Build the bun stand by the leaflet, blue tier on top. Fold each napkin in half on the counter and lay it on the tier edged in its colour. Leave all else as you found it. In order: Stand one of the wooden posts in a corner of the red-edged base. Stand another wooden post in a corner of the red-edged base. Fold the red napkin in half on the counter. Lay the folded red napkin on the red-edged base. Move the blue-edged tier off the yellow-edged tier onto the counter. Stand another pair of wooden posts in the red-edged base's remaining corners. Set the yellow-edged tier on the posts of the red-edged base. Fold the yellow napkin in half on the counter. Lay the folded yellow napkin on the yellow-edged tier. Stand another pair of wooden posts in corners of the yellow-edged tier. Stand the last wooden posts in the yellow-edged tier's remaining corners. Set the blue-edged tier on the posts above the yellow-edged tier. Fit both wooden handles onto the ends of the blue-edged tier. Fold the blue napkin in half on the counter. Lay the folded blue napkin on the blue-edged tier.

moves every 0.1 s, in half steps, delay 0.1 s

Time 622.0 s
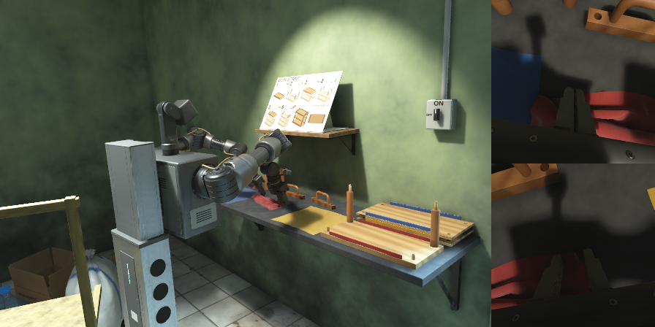C510 R548632685534591524558500418030e535544614 L523628719542586527554500416002e437543707

hold
hold
R498508501501500502500
R498508501501500502494
hold
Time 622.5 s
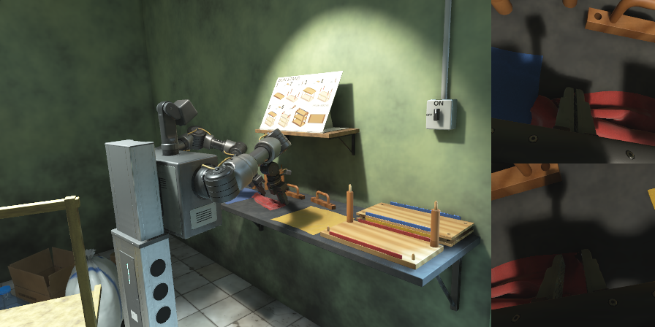C510 R548632685533591524558500419021e534544614 L523628719542586527554500416002e437543707

hold
hold
R499508502500500500494
hold
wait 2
R499508502501500502492
